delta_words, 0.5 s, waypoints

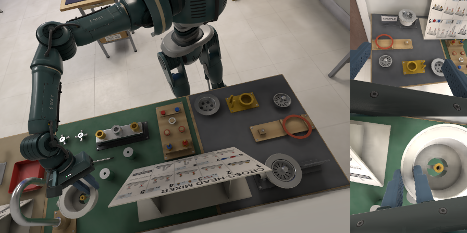R -326 585 76, 21 92 -34, -84 -1 -53, 17. L 330 330 606, -7 58 -81, -100 -1 8, 110. Base. Camera 763, -10 88 47, 99 11 0

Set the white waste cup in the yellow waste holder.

R right 47 up 10 away 150 tipnear 1 cw 8 close 8 L right 0 B500500500
